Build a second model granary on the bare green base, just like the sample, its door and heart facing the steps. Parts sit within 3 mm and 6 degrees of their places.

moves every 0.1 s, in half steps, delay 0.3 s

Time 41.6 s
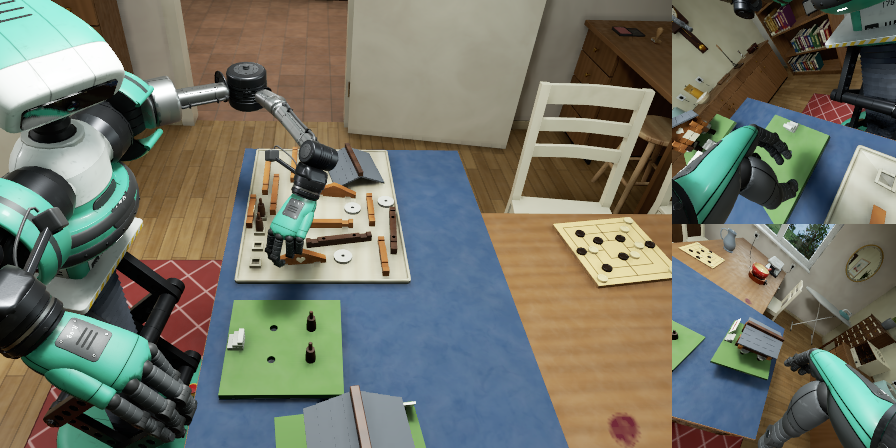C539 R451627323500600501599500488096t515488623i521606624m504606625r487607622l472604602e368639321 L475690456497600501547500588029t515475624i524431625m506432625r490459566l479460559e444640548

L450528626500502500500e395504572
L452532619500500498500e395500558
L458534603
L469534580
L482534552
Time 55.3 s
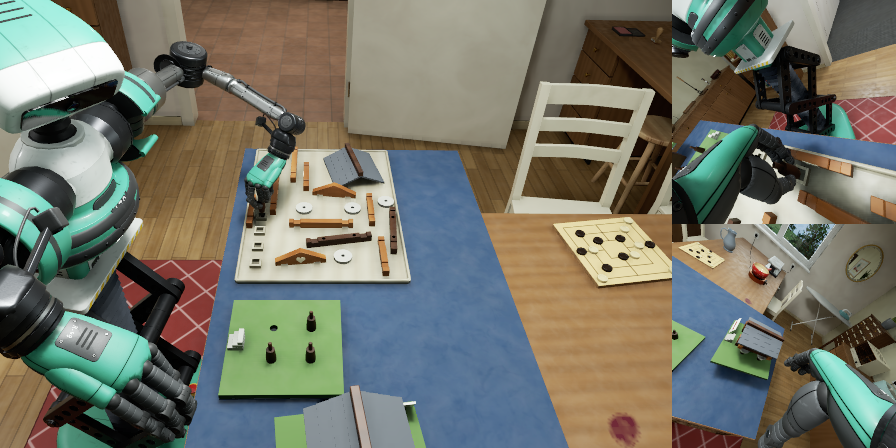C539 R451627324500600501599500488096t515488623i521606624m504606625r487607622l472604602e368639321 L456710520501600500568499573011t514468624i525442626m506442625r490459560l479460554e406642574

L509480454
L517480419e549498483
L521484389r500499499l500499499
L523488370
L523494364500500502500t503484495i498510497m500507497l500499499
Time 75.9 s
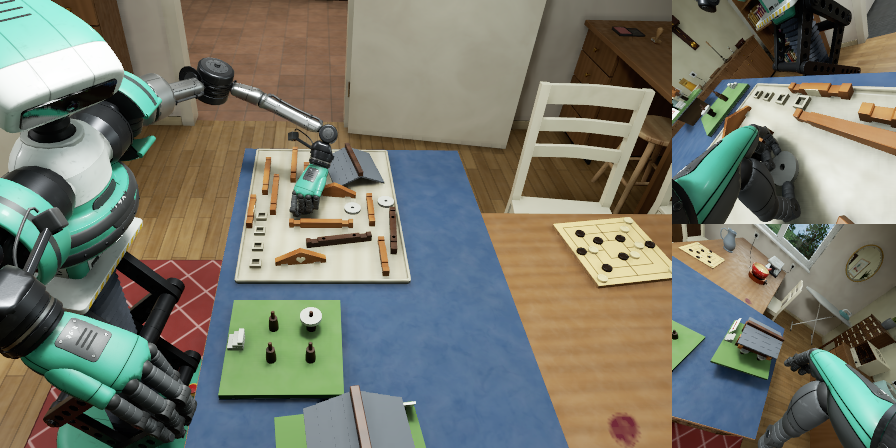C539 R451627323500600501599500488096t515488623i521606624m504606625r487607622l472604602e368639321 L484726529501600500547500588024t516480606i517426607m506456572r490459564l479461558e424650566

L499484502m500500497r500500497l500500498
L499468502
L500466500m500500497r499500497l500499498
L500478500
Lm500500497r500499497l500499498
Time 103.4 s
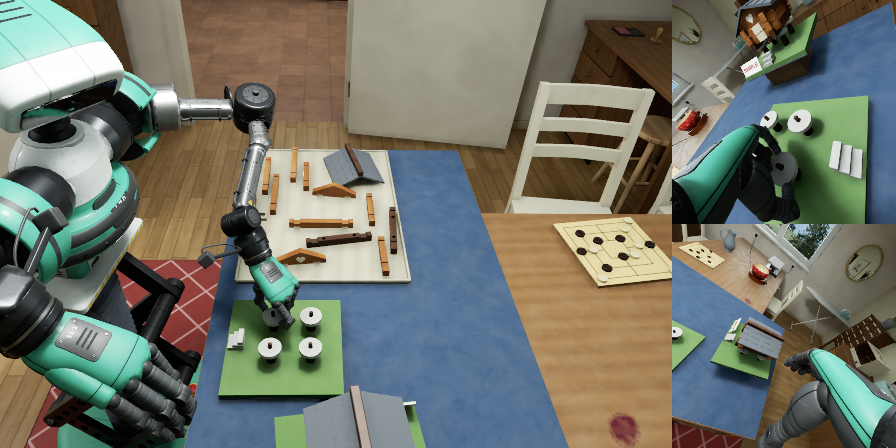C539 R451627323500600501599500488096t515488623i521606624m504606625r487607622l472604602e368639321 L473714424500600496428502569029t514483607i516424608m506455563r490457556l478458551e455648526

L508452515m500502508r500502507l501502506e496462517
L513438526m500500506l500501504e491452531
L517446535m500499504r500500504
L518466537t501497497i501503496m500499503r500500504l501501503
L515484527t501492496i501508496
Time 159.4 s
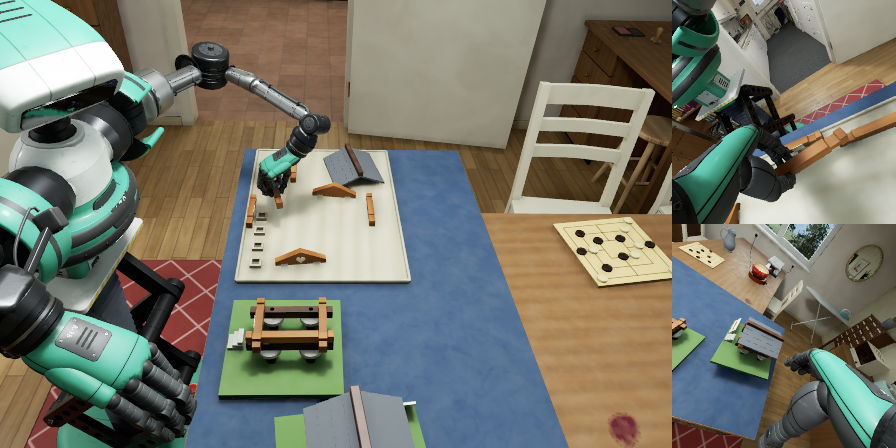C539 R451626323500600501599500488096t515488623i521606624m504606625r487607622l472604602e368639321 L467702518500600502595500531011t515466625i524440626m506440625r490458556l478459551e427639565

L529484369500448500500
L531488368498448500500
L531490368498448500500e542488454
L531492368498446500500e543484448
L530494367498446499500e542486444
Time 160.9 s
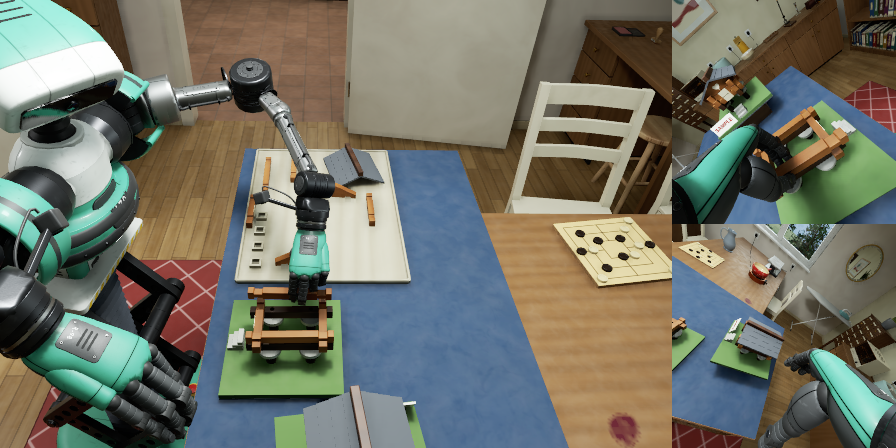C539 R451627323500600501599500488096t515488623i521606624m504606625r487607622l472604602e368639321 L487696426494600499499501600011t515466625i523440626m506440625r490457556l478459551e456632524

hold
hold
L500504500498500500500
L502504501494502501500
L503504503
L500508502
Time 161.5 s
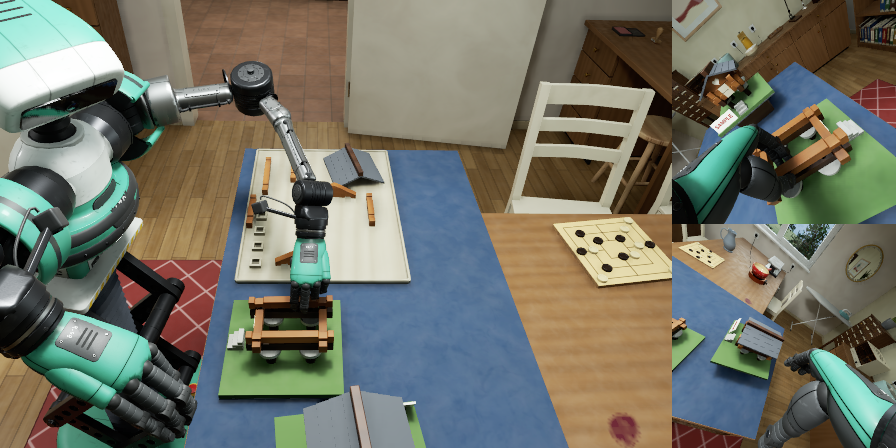C539 R451627323500600501599500488096t515488623i521606624m504606625r487607622l472604602e368639321 L487699424495600499497501600011t515466625i523440626m506440625r490457556l478459551e457633523

L500510500t501482494i499510496
L500512500
L500512500
L500512500e500498500
L500510500e500496500
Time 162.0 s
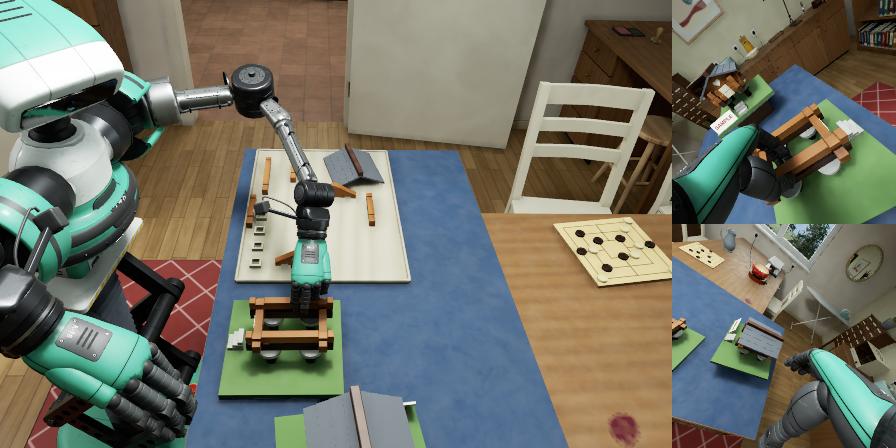C539 R451627323500600501599500488096t515488623i521606624m504606625r487607622l472604602e368639321 L488701424494600496498503600011t515466625i524440626m506440625r490457556l478459551e457635524

Le499494502
hold
hold
hold
L500504500t501491497i499505498m500504498
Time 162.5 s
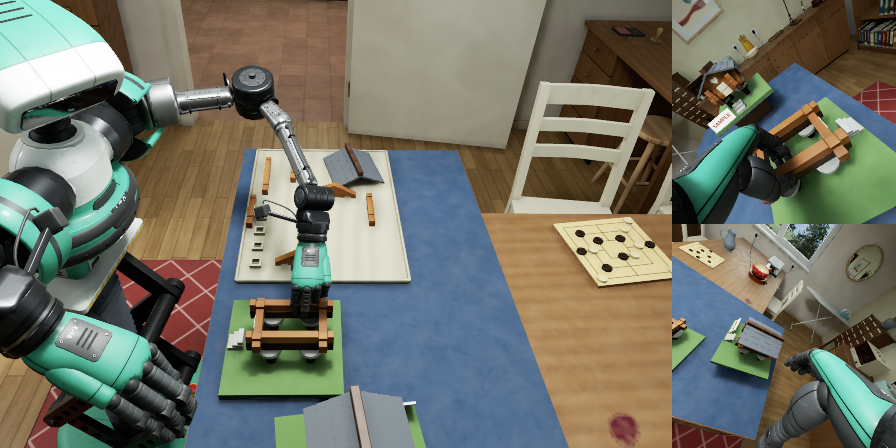C539 R451627323500600501599500488096t515488623i521606624m504606625r487607622l472604602e368639321 L488702424494600496498503600011t515466625i524441625m506440625r490457556l478459551e457636523

Lt500501500i500501500m500501500
Li500499500m500499500
Lt500501500i500498500m500498500
L500502502t500501500i500497500m500497500
L500498502t500502500i500497500m500497500
L500484500t500506500i500494500m500494500r500502504l500500502
L500468502m500496500l500501503
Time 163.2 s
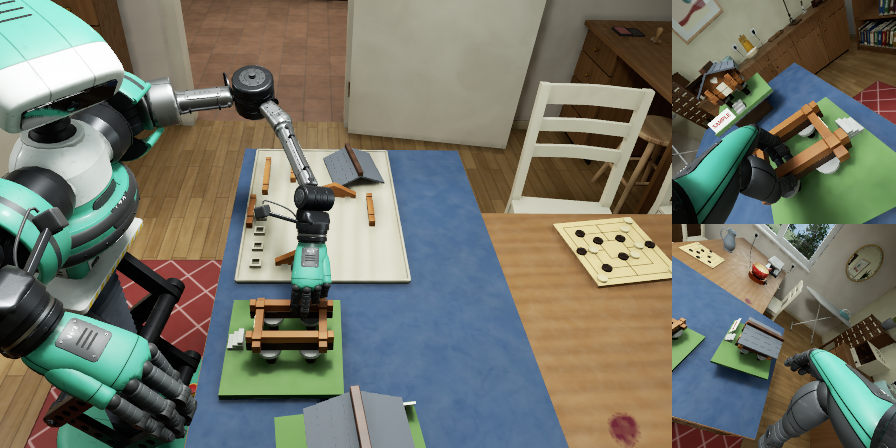C539 R451627323500600501599500488096t515488623i521606624m504606625r487607622l472604602e368639321 L488702424494600497498503600015t515469625i524439625m506439625r490457556l478459551e457636523

L507446519500492500500t500503500i499497500m500497500r500502507l501502506e489464523
L517432543500482500500e480450542
L530442577500466500500r500500503l500500503e467450566
L539464604502456500500r500500502l500500502e457460581
L545486619502450500500r500500502l500500502e450470581
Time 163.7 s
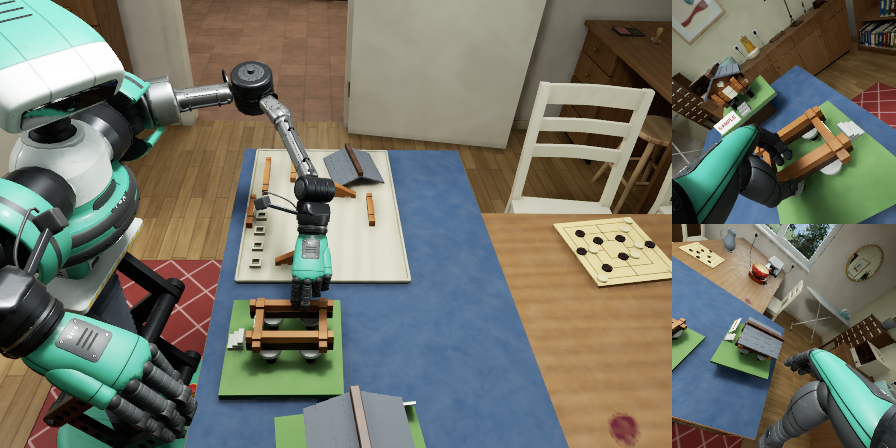C539 R451627323500600501599500488096t515488623i521606624m504606625r487607622l472604602e368639321 L489694427494600496494503600026t515474625i524433625m506433625r490459561l479460555e455630528

L547496620502448500500e448474573
L547508620502448500500r500500502e450486564
L546512618504448499500e451490558
L547520620504448499500e455496549
L546520618504448499500e458510546
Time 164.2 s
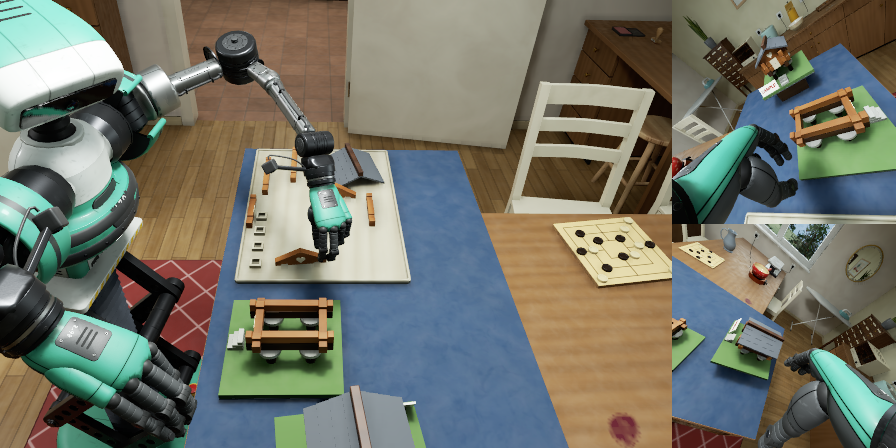C539 R451627324500600501599500488096t515488623i521606624m504606625r487607622l472604602e368639321 L500687455497600495453503588026t515474625i523433625m506433625r490459565l478461559e442623548

L546528618504450499500
L548528618504450499500
L548532618504450499500e476526527
L546538616504448501500e482522519
L546544616504450501500
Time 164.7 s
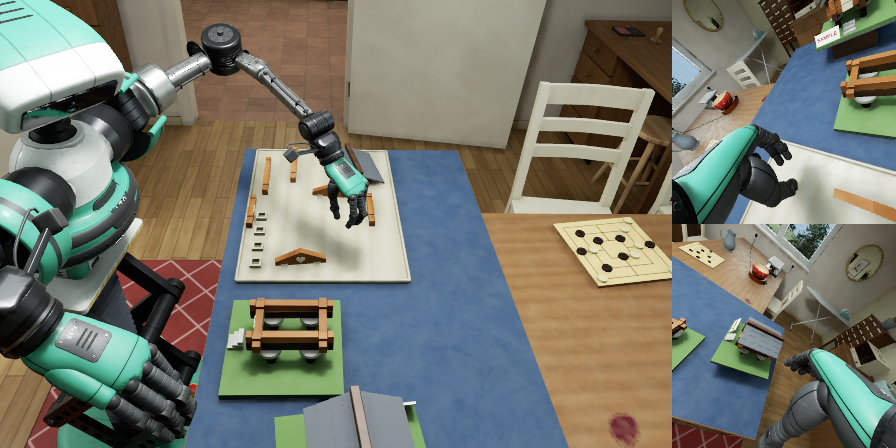C539 R451627323500600501599500488096t515488623i521606624m504606625r487607622l472604602e368639321 L511691483499600496421502561026t515474625i523433625m506433625r490459566l479460559e433625558

Re500492498 L545548612504452499500e496522507
L541554603504456499500e502526501
L535556588504460501500
L526554562504472501500
L518550537502484500500
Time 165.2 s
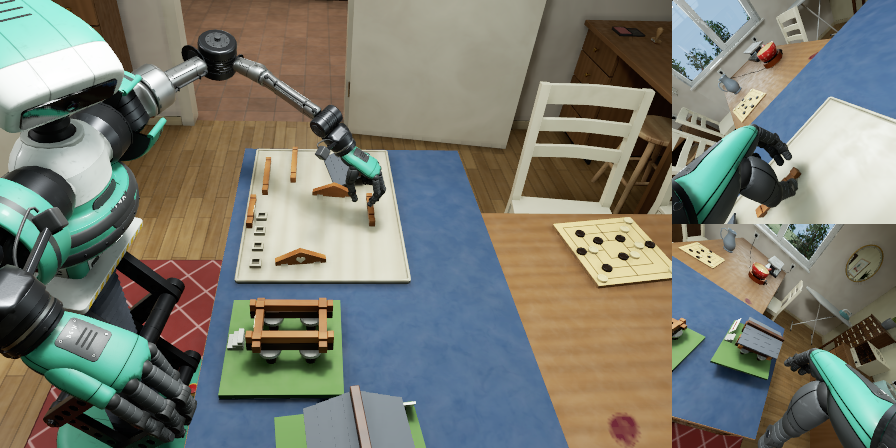C539 R451627323500600501599500488096t515488623i521606624m504606625r487607622l472604602e368639321 L524700514500600498402501520026t515474625i523433625m506433625r490459566l479460559e429631562

L508538516502492500500
L503526505
hold
L500506498
hold
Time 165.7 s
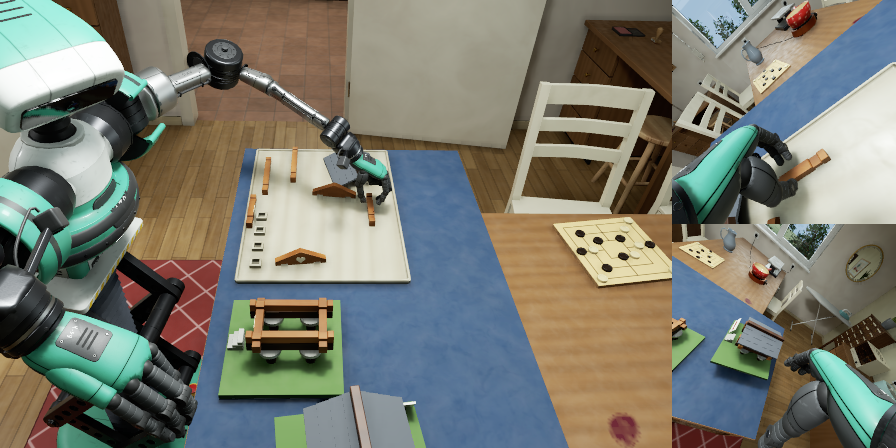C539 R451627323500600501599500488096t515488623i521606624m504606625r487607622l472604602e368639321 L530713529500600499400500498026t515474625i523433625m506433625r490459566l479460559e432636561

hold
L500516500
L499528502
L499532502
L500526500500500498500t500495500i500503500m500503500
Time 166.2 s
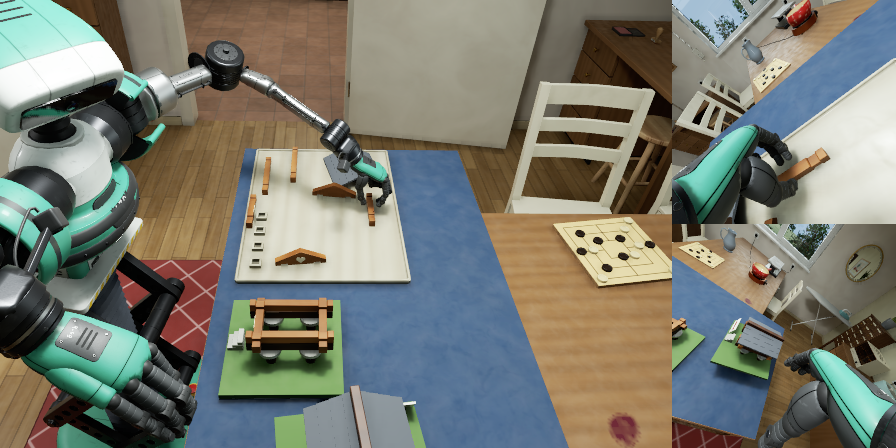C539 R451627323500600501599500488096t515488623i521606624m504606625r487607622l472604602e368639321 L530715529500600500400500498026t515474625i523433625m506433625r490459566l479460559e433637560

L500516500t500493500i500505500m500505500
L500508500i500505500m500505500
L500506500t500494500i500505500m500505500
Lt500494500i500505500m500505500
Lt500497499i500506500m500505500
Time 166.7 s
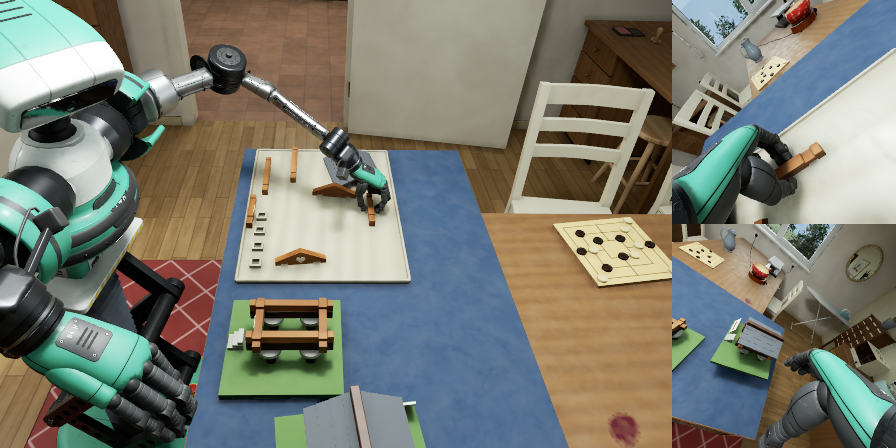C539 R451627323500600501599500488096t515488623i521606624m504606625r487607622l472604602e368639321 L530720529501600499400501498018t515469625i523436626m506436625r490459566l479460559e434639560

L500502500t501494498i500502499m500502499
L500488500t502487495i499505498m500504497r500500498l500500499
L500474500t502480493i499506497m500507496r500500497l501500497
L500472500t502481493i498508497
L498480500t502482494i498509497m499509496r500500497
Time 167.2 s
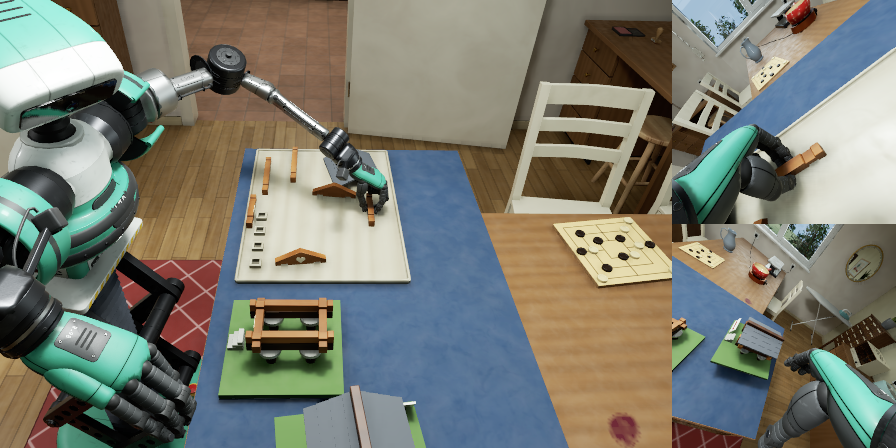C539 R451627323500600501599500488096t515488623i521606624m504606625r487607622l472604602e368639321 L530720529501600499400501498013t515468625i524440626m506440626r490459566l479460559e434639559

Lm499509496r500500497l500500498
L500500500l500500498
Lr500500497l500500498
Ll500499498
L500498498r500499497l500499498
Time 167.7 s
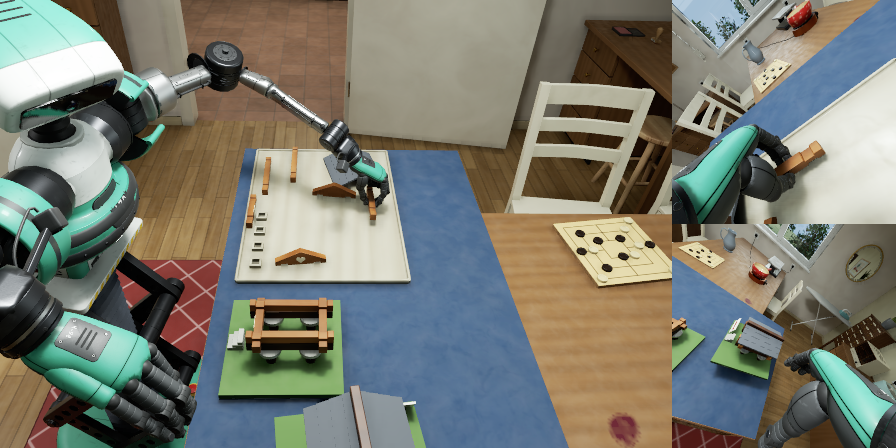C539 R451627323500600501599500488096t515488623i521606624m504606625r487607622l472604602e368639321 L530715529501600499400501498011t515465624i523439626m506439625r490459562l479460556e432637561

L497480488e500482500
L493460473t501483494r500499498l500499498
L485446440
L477446409
L471452388r499499499
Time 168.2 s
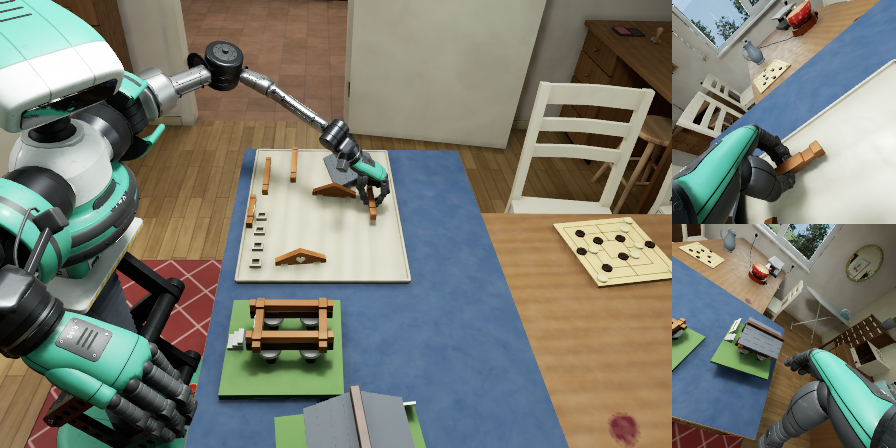C539 R451627324500600501599500488096t515488623i521606624m504606625r487607622l472604602e368639321 L530712527501600499400501498011t515465624i523439626m506439625r490459558l479459553e432635561

L469458378e525472475
L466468373500502498500e534474464
L467472370e539474457
L465480371e544478447
L467480370498500500500e546478439
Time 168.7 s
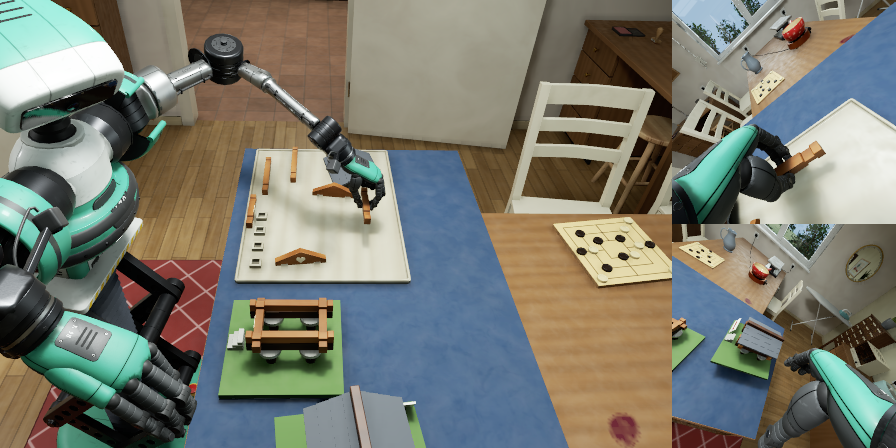C539 R451626323500600501599500488096t515488623i521606624m504606625r487607622l472604602e368639321 L522699501501600499400501498011t515465624i523439626m506439625r490458556l478459551e437629556

L467484370e546480430
L465488371e546480420
L465490371498502499500e542480413
L467490368e538486408
L465494369e534490399
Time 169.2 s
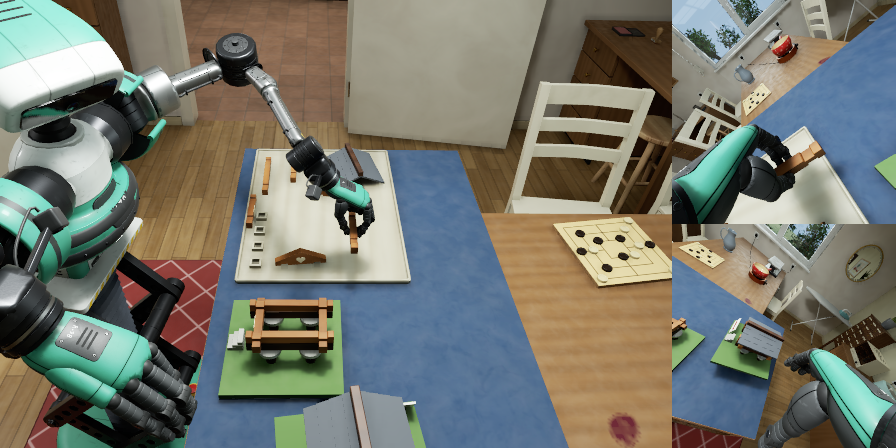C539 R451627324500600501599500488096t515488623i521606624m504606625r487607622l472604602e368639321 L514693470502600499400502498011t515465624i523439626m506439625r490458556l478459551e446625543

L465498371e527492396
L467502376500500498500e519502396
L469508386e512506400
L475516411498502499500e505504420
L484522438e502512444
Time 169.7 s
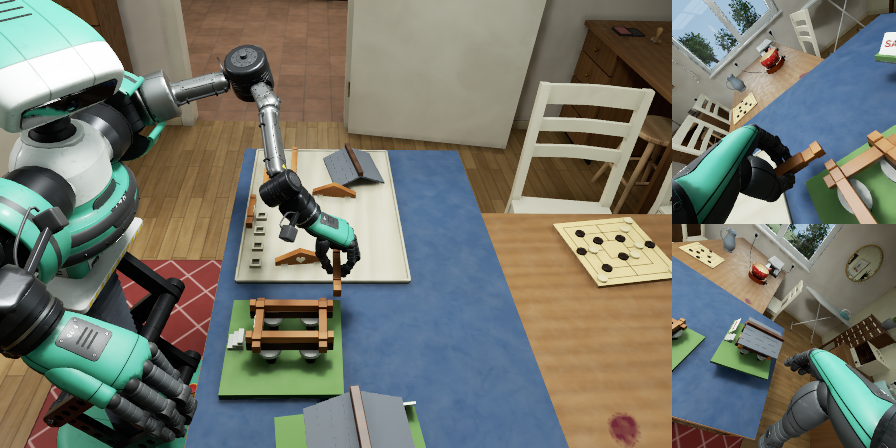C539 R451627323500600501599500488096t515488623i521606624m504606625r487607622l472604602e368639321 L504691432503600498400503499011t515465624i523439626m506439625r490458556l478459551e457623512

L492522469e501510471
L498520490
hold
hold
hold
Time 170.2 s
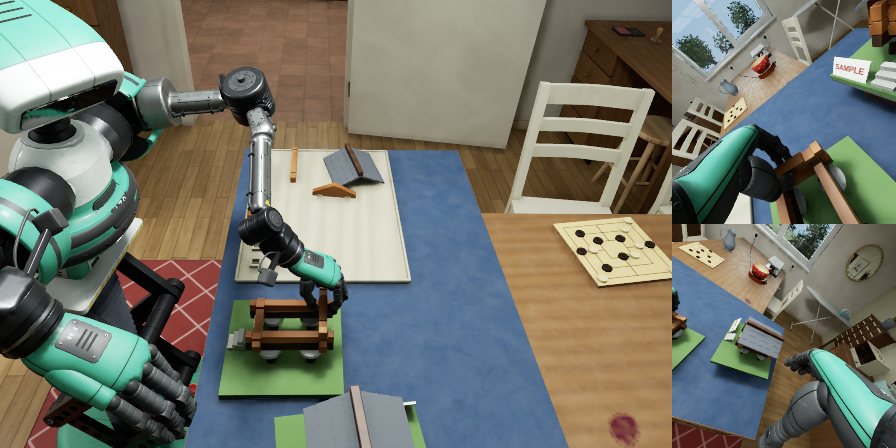C539 R451627323500600501599500488096t515488623i521606624m504606625r487607622l472604602e368639321 L499695415503600497400503500011t515465624i523439626m506439625r490458556l478459551e458626498

hold
L500504502502498500500
L499508502
L499510502502496500500
L500512500502498500500
L500512500
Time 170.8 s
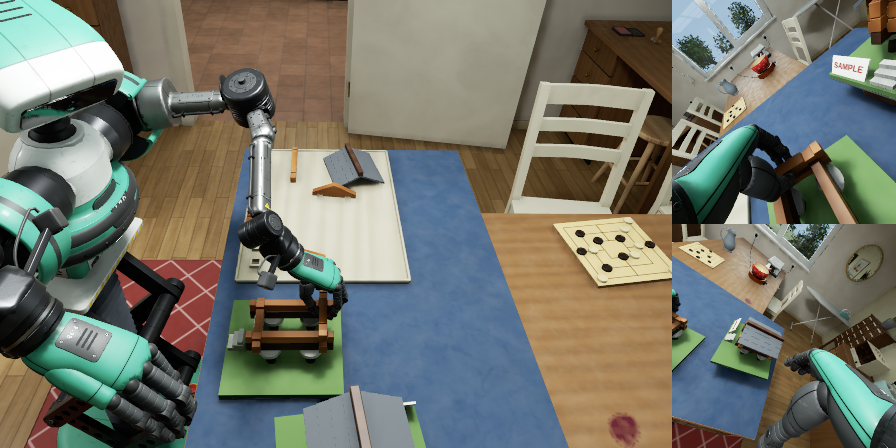C539 R451627323500600501599500488096t515488623i521606624m504606625r487607622l472604602e368639321 L499696415504600497400504499011t515465624i523439626m506439625r490458556l478459551e458627498

L500512500
L500510500
L500510500
L500508500
L500506500t501484495i499510497r500499499
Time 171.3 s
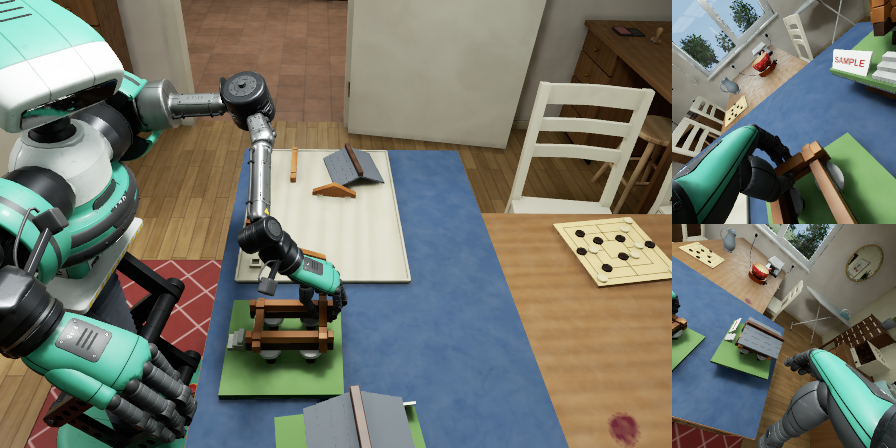C539 R451627323500600501599500488096t515488623i521606624m504606625r487607622l472604602e368639321 L499699415504600499400504498011t515465624i523439626m506439625r490458556l478459551e458628497

hold
hold
Lt501491497i499505498m500504498
L499506502t500499500i500499500m500499500r500501500
L499504502t500501500
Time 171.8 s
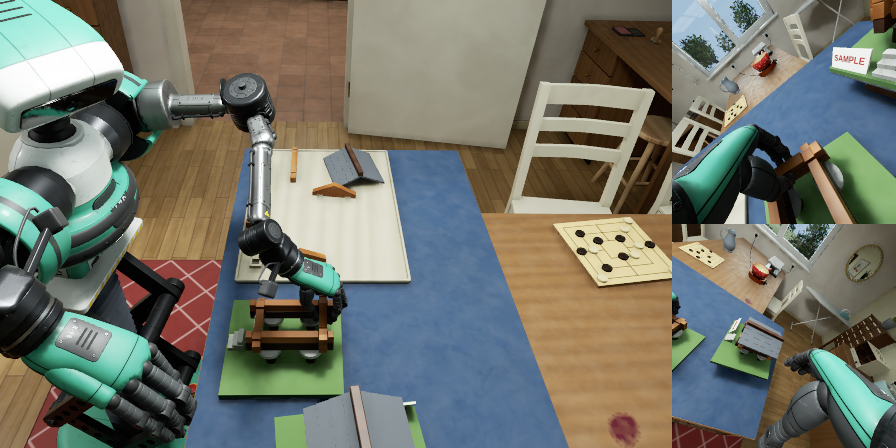C539 R451627323500600501599500488096t515488623i521606624m504606625r487607622l472604602e368639321 L499700415504600498400504498011t514466624i524440626m506439625r490457556l478459551e458629497

Lt500501500i500498500m500498500
L500502500t500502500i499498500m500498500
L500498500t500502500i499497500m500497500
L500484500t500507500i500495500m500495500r500501502l500500502
L499468502500502498500t500506500m500497500r500501506l500501503
L492448518500514500500m500498500r500501505l501502506
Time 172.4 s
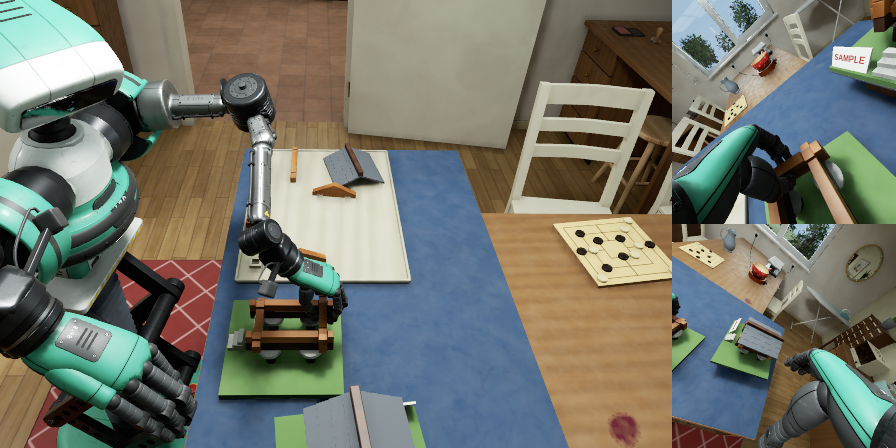C539 R451627323500600501599500488096t515488623i521606624m504606625r487607622l472604602e368639321 L499700415504600498400504498017t514468625i523437626m506437625r490458556l478459551e458629497

Re501492498 L483434537500532500500t501501500l501502505e490452575
L472444561500548502500r500500502l500500503
L464466577500560502500r500500502l500500502
L461484584500566502500r500500502l500500502
L461494584500568502500r500500502e454500629
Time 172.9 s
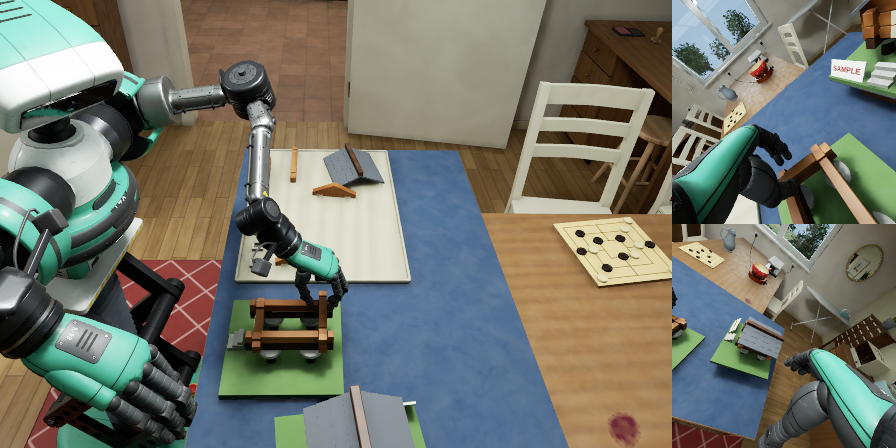C539 R451627323500600501599500488096t515488623i521606624m504606625r487607622l472604602e368639321 L497688420504600498401504514027t515474625i524432626m506433625r490459561l479461557e457621511

L461500582500568502500r500500502
L461502582500568502500r500500502
L461508582502568501500
L461510582502570501500
L461514582501570504500
